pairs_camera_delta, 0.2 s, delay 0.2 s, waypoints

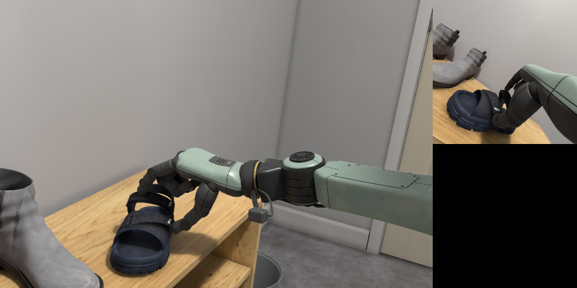R -97 111 873, -65 62 43, -66 -75 7, 47, tips 19 11 149, 19 102 150, 8 53 82, -13 48 74. Camera 460, 10 -95 -30

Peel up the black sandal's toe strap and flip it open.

position x=+0 y=-1 z=-1 rotation rx=-1.6 ry=+1.9 rz=-3.3 grip=-16 thumb thumb_x=+1 thumb_y=+11 thumb_z=+0 index index_x=+1 index_y=-13 index_z=+0 middle middle_x=+0 middle_y=+0 middle_z=-4 ring ring_x=+0 ring_y=+1 ring_z=-3
